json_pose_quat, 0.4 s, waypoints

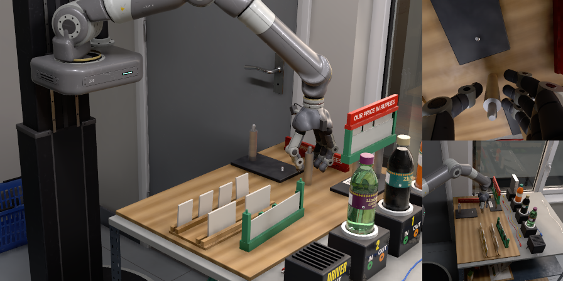R 604 420 81, 0 0 -100, 30 95 0, 36, tips 0 -31 176, 30 28 178, 0 29 178, -30 28 178. Base. Camera 1774 -1085 865, -68 64 -36, 68 73 1
{"arm": {"position": [0.604, 0.420, 0.081], "rotation": [0.002, -0.151, -0.989, 0.001], "gripper": 0.036, "thumb": [0.000, -0.031, 0.176], "index": [0.030, 0.028, 0.178], "middle": [0.000, 0.029, 0.178], "ring": [-0.030, 0.028, 0.178]}, "base": [0.000, 0.000, 0.000]}

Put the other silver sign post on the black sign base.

{"arm": {"position": [0.605, 0.420, 0.073], "rotation": [0.001, -0.151, -0.989, -0.001], "gripper": 0.031, "thumb": [0.000, -0.026, 0.176], "index": [0.030, 0.024, 0.178], "middle": [0.000, 0.025, 0.178], "ring": [-0.030, 0.025, 0.178]}}
